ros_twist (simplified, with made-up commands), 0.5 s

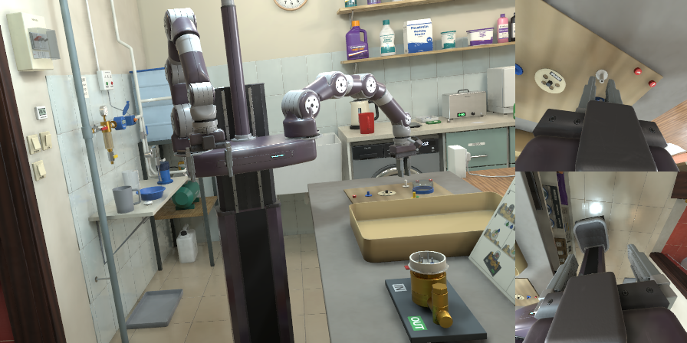R 309 -160 1133, 0 0 -100, 0 -100 0, 94. L -166 673 925, 1 0 -100, -11 99 0, 22. Base. Camera 1638 -272 1394, -96 18 -20, 20 97 -11

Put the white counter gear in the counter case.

right_twist: {linear: {x: 0.000, y: 0.000, z: 0.000}, angular: {x: 0.00, y: 0.00, z: 0.00}}
right_gripper: {position: 0.094}
left_twist: {linear: {x: 0.002, y: 0.002, z: 0.001}, angular: {x: 0.00, y: 0.00, z: 0.00}}
left_gripper: {position: 0.022}
cmd_vel: {linear: {x: 0.000, y: 0.000}, angular: {z: 0.000}}
